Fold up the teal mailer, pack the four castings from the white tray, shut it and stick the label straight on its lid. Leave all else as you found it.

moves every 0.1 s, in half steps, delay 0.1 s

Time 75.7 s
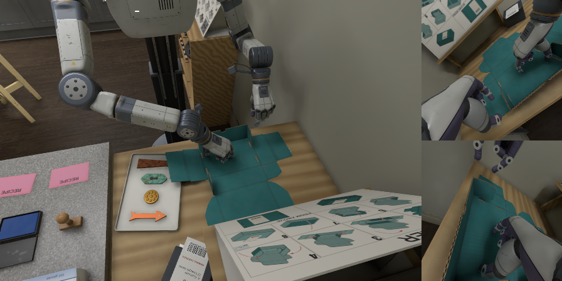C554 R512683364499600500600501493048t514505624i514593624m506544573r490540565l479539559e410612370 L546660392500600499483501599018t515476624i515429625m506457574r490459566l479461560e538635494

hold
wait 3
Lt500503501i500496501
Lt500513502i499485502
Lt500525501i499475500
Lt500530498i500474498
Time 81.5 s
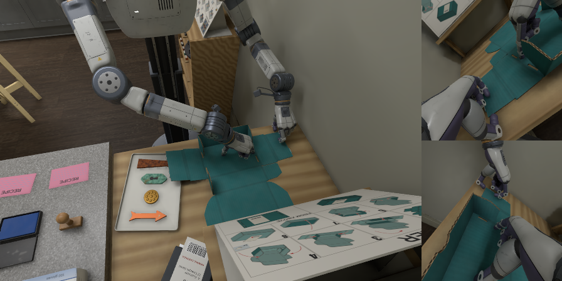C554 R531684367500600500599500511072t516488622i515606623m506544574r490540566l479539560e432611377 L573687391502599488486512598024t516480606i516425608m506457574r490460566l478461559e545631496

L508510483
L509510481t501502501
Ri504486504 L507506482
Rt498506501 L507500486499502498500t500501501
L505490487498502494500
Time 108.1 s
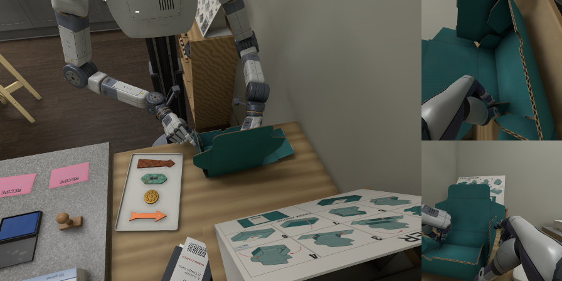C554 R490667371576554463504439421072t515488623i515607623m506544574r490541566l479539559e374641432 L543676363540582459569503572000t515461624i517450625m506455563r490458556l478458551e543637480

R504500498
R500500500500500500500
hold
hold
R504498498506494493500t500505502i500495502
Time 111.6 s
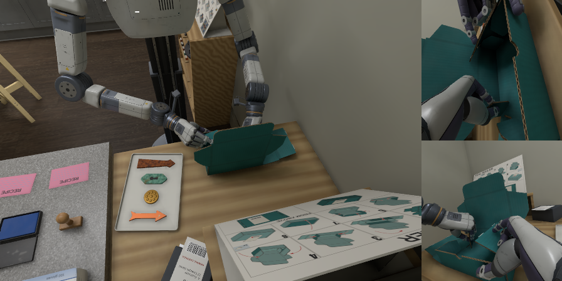C554 R504669375588547498521455413055t516499625i515596626m506543574r490539565l479539559e378638409 L543676363540582459569502572000t516462624i517450625m506455563r490458556l478458551e543637480

R508502494515488520500t500508500i500491501m500500497r500501499l500501498
R508504492512490519500t500516500i500485501r500500497l501500497
R506508493510490519500i500485500m500500497r500500497l501501497
R504508494509492522500t500515499i500486499m500500497r500500497l501501498 L500510500
R502510495508494525500t500513498i500489498m500500497r500500497l501500498
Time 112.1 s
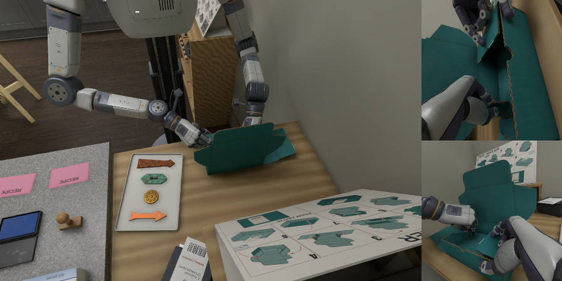C554 R505669374579561512536470412034t516512625i516580627m506543571r490540562l479540556e378631395 L543676363540582459569502572000t516462624i517450625m506455563r490458556l478458551e543637480

R503512492509496527500t500513498i500489498m500500497r500500497l500500498 Lt506478491
R503512492507496527500t499510499i500495499m500500497r500500497l500500498
R501514491507498527500t499507499i499500500m500500497l500500498
R501514491505500526500t498506499i499503500m500501498r500501499l500501498e531458450
R498514490505500526500t498504499i500504500m500501500r500502500l500501500e531460456
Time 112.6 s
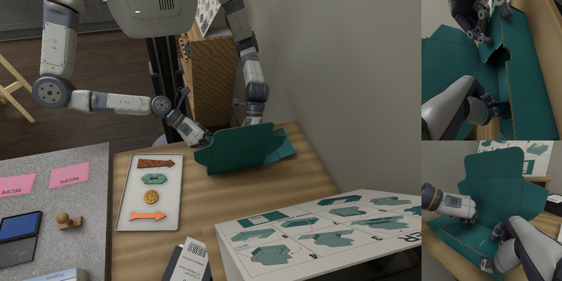C554 R505670374564575517544483412028t518515625i516571625m506544566r490540559l479540554e383620379 L543676363540582459569503572000t516461624i517450625m506455563r490458556l478458551e543637480

R498516490505500526500i500505500m500500502r500501502l500500501e531464461
R499516492505502526500t498503500m500500503r500500503l500499502e535468465
R499516492502504530500t497502500i499504501m500499504l501499503e541470469
R499514492502504530500r500500503e544470475
R499514492502504530500t498501500m500500503r500500503l501500502e543474479
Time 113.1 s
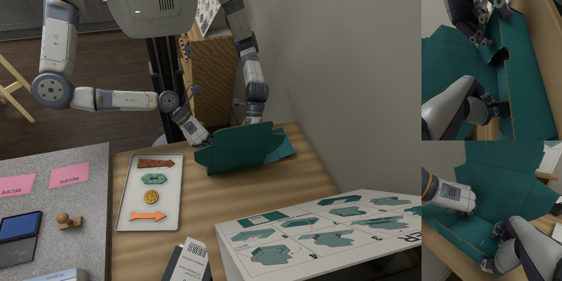C554 R504672373547587518545494411029t516515624i516576625m506544569r490540561l479540555e391611370 L543676363540582459569503572000t516461624i517450625m506455563r490458556l478458551e543637480

R498512494500504522500m500500502r500500503l500500502e533482486
R498510496501502513500m500500502
Rr500500502
Rm500500501
Rl500500501
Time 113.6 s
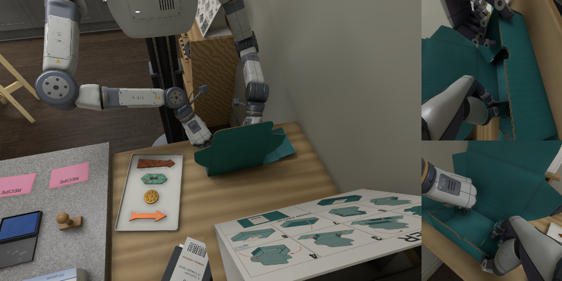C554 R504673373537592517544499410030t515515624i515577626m506543572r490540563l479540558e398607366 L543676363540582459569503572000t516462624i517450625m506455563r490458556l478458551e543637480

R496510495502502504500i500502500m500500501 Lt505479491
R495510493500502511500t500499500r500500502
R494512492500504520500i500503500m500500501l501500501
R494514492498506527500t500498500i499503500m500500501
R495514493498510531500i499503500m500500501r500501502
R493514494499512538500i499503500
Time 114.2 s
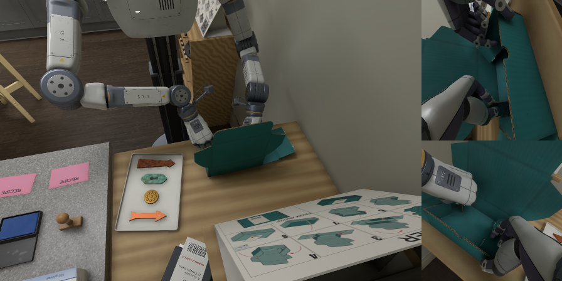C554 R504674372525596515542503409031t515514624i516578626m506543574r490539565l479539559e402606365 L543676363540582459569503572000t516461624i517449625m506455563r490458556l478458551e543637480

R493514494499514539500i499504500e567484500
R492514492500514541500i498503500
R492514492500514541500i498503499
R492516492498512542500
R493516494496512541500e560512524
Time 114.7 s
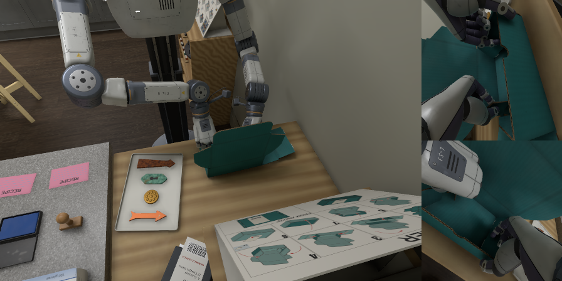C554 R502675371496599513530513405033t515513624i515581625m506543574r490540566l479540559e417602366 L543676363540582459569503572000t516461624i517449625m506455563r490458556l478458551e542637480

R494514496493510540500e555524533
R493514499492508538500e551530539
R493512499493504535500e545526540
R492510497494502531500i498501501e537524536
R492510497496500526500i498500501e528520530
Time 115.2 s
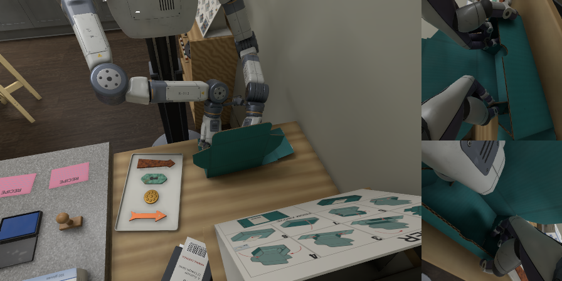C554 R501677371469595508521515403034t515513624i515582625m506543574r490540566l479540559e431606373 L543676363540582459569503572000t516461624i517449625m506455563r490458556l478458551e543637480

R490510498497500519500e518514521
Ri499498500
hold
Ri500497500
hold
Ri500497500
